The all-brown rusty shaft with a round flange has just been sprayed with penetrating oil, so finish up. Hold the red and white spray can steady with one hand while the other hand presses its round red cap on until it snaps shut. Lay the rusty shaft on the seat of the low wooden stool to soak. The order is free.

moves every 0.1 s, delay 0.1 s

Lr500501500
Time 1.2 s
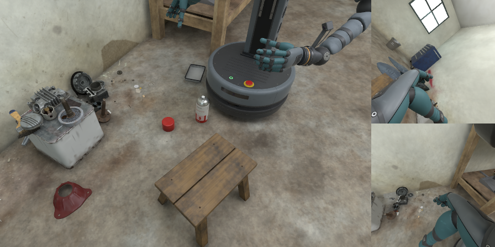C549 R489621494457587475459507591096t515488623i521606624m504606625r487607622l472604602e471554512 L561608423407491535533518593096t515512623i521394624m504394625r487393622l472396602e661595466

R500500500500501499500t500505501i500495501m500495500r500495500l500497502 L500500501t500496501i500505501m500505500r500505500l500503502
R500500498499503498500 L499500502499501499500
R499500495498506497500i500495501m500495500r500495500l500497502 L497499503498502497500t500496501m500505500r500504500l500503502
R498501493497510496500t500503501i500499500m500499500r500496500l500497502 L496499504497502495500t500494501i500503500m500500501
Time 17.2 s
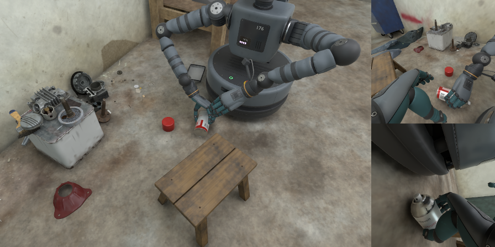C549 R523733456495586449598494479059t516511625i521586626m504585625r488581622l473581610e474652528 L540688440481589541589499545092t515506624i521400626m504399625r487399622l472400604e622606414

R500487499503500499500e496489497
R500483499505501497500e496488497
R500481500508503495500e496488498
R499482501512504493500t499530494i500484498r500495499
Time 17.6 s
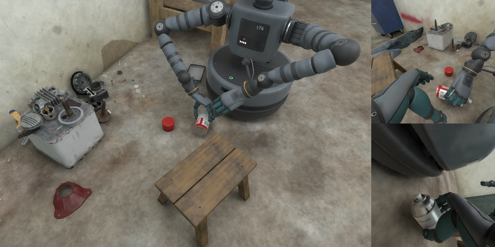C549 R523726457498590456597491477059t516511625i521586626m504585625r488581622l473581610e472647527 L540688440481589541589499545092t515506624i521400626m504399625r487399622l472400604e622606414

R499483501514505492500
R498485501515505492500
R498486501516505492500
R498487501516505491500
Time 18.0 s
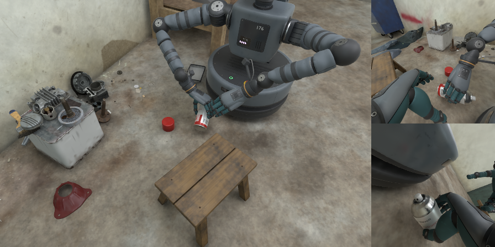C549 R523720458507597478593486467059t516511625i521586625m504585625r487581622l473581610e471644525 L540688440481589541589499545092t515506624i521400626m504399625r487399622l472400604e622606414

R498490502516505491500
R499493501516505492500
R498495501516505492500
R498496501516505492500e501501486
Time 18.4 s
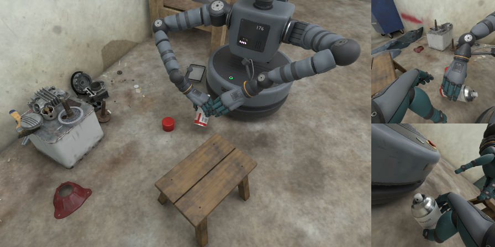C549 R523717460519598502588484456059t515511625i521586625m504585625r487581622l473581610e471644521 L540688440481589541589499545092t515506624i521400626m504399625r487399622l472400604e622606414

R498497502516505492500e501501487
R498498502515505492500
R498499502516505492500
R498499502516505491500
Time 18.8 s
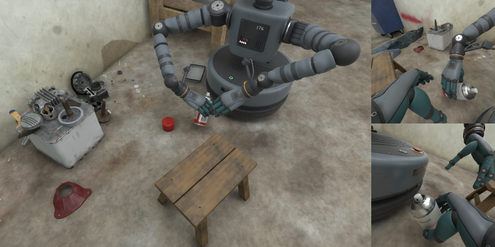C549 R522716461532592524582485445059t515511625i521586625m504585625r487581622l473581610e472645516 L540688440481589541589499545092t515506624i521400626m504399625r487399622l472400604e622606414

R498501502516506491500
R498502502516506492500
R498503502516505492500e505507485
R498505502516505492500
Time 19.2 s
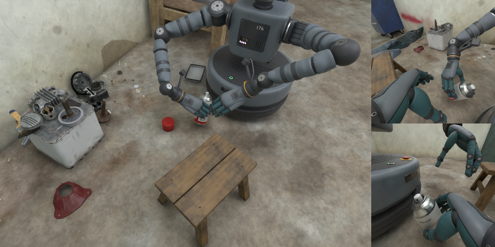C549 R522717463547578542575489435059t514511624i521585625m504585625r487581622l473581610e474649511 L540688440481589541589499545092t515506624i521400626m504399625r487399622l472400604e622606414

R498505502515505492500
R498505503515505492500e508516491
R498504502514504493500e510519493
R499504503512503494500e510519496
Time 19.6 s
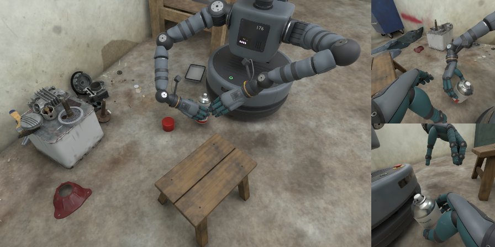C549 R521719464559560554569496428059t514511624i521585625m504585625r487581622l473581610e478655507 L540688440481589541589499545092t515506624i521400626m504399625r487399622l472400604e622606414

R500503502509503496500e507512496
R500502501506502497500
hold
hold
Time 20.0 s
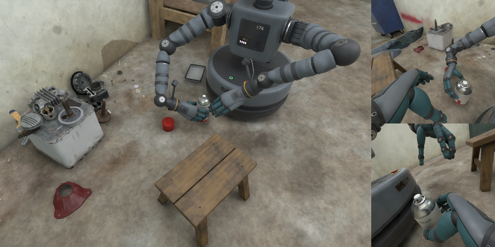C549 R521720465563551558567500426059t514511624i521585625m504585625r487581622l473581610e480659505 L540688440481589541589499545092t515506624i521400626m504399625r487399622l472400604e622606414

hold
R500502500
R500504500
R500504500
R500504500t501523497i500488500m501493499r500497500
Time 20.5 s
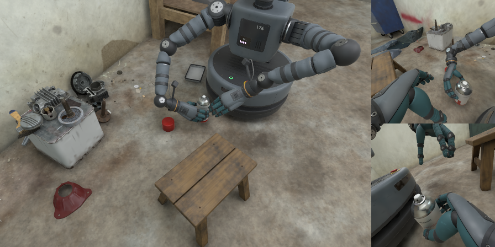C549 R521721465563552558567500426059t514511624i521585625m504585625r487581622l473581610e481660505 L540688440481589541589499545092t515506624i521400626m504399625r487399622l472400604e622606414

Rt500508500i500496500m500498500r500499500e503506501
R500500500t500499500i500501500m500501500r500501500
Rt500499500i500501500m500501500r500501500l500502500
Rt501499500i500502500m500502500r500502500l500503500
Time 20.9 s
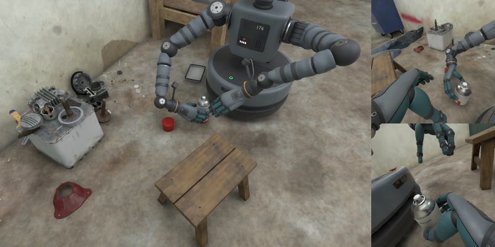C549 R521722465563552558567500426063t513509625i521587625m504586625r487582622l473581610e481661505 L540688440481589541589499545092t515506624i521400626m504399625r487399622l472400604e622606414

Rt501499500i500503500m500503500r500503500
Rt501494500i500505500m500506500r500507500l500504500
Rt501491500i500506500m500506500r500509500l500507499
Rt501493500i500503500m500503500
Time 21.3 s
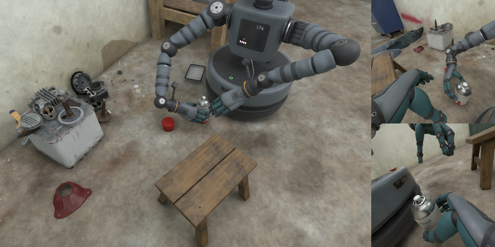C549 R521722465563552558567500426071t514505625i521591625m504591625r487587622l472586610e481661505 L540688440481589541589499545092t515506624i521400626m504399625r487399622l472400604e622606414

Rt501498500r501504500l500505498
Rl500503499
Rl500503499
hold
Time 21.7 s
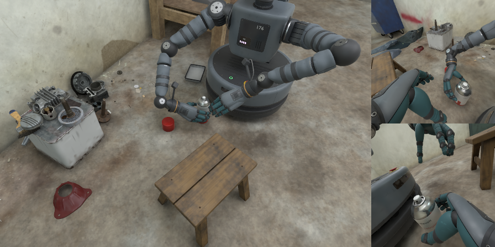C549 R521722465563552558567500426077t515501625i521593625m504593625r488593622l472592608e481661505 L540688440481589541589499545092t515506624i521400626m504399625r487399622l472400604e622606414

hold
R498499499t500495500i500505500m500505500r500505500l500504498
R495497496t500497500i500503500m500503500r500504500
R493494493498500502500t500495500i500505500m500505500r500505500l500504498
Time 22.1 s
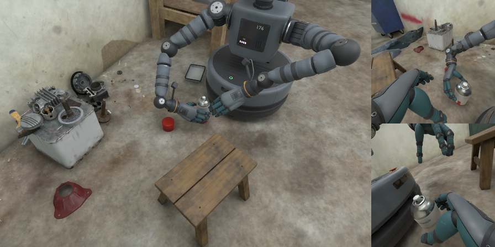C549 R520722464563552558567500426083t515497625i521596625m504596626r488596622l473595607e481661504 L540688440481589541589499545092t515506624i521400626m504399625r487399622l472400604e622606414

R491492492496500504500i500502500
R489490491494500507500
R489489489492500509500
R489488490490500511500 L500500501
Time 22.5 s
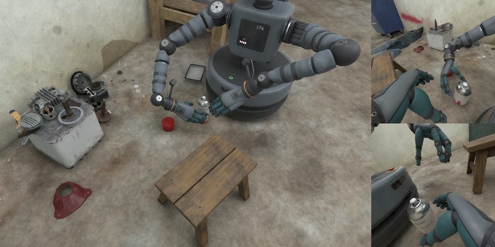C549 R516718460558562553567500426088t515495625i521598625m504598625r488599622l473596607e479657505 L540688440481589541589499545092t515506624i521400626m504399625r487399622l472400604e622606414

R490487491489500513500 L499500502
R490488493488500513500 L498500503
R489490495488501513500e490482514 L498501504
R487492497488501513500 L497501505500499501500
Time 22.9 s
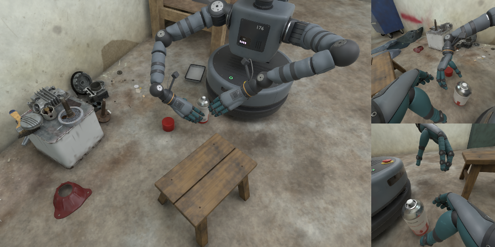C549 R510714456544581539567500426088t515495625i521598625m504598625r488599622l473596606e474649512 L539689441481589541589499545092t515506624i521400626m504399625r487399622l472400604e621607414

R486494499488500513500 L497501505
R485497501489500513500 L496502505500499500500
R484498502489500514500 L495502506499498500500
R484498502488500514500 L495502507
